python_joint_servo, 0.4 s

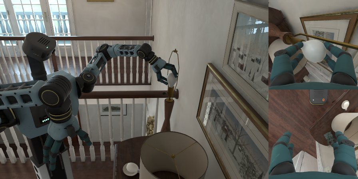R joints 142 18 -123 67 -41 100 128, 492 -127 1475, 0 0 -100, 0 100 0, 112, tips 19 -66 131, 19 66 131, -19 66 131, -19 -66 131. L joints 62 125 -46 112 93 -57 -154, 397 600 1430, 67 34 -66, 59 30 75, 51, tips 19 34 131, 19 -33 131, -19 -37 131, -19 35 131. Torso joints 930. Camera 951 -326 1973, -58 64 -51, 74 68 1
right.servo_j([2.484, 0.312, -2.155, 1.161, -0.712, 1.747, 2.235])
right.gripper.move(0.112)
right.move_thumb(0.019, -0.066, 0.131)
right.move_index(0.019, 0.066, 0.131)
right.move_middle(-0.019, 0.066, 0.131)
right.move_ring(-0.019, -0.066, 0.131)
left.servo_j([1.074, 2.183, -0.799, 1.953, 1.622, -0.995, -2.686])
left.gripper.move(0.051)
left.move_thumb(0.019, 0.034, 0.131)
left.move_index(0.019, -0.033, 0.131)
left.move_middle(-0.019, -0.037, 0.131)
left.move_ring(-0.019, 0.035, 0.131)
torso.move(0.930)

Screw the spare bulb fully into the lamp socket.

right.servo_j([2.482, 0.305, -2.154, 1.155, -0.711, 1.748, 2.237])
left.servo_j([0.388, 2.049, -0.176, 1.918, 1.216, -1.563, -1.672])
left.gripper.move(0.061)
left.move_thumb(0.019, 0.038, 0.131)
left.move_index(0.019, -0.038, 0.131)
left.move_middle(-0.019, -0.038, 0.131)
left.move_ring(-0.019, 0.039, 0.131)
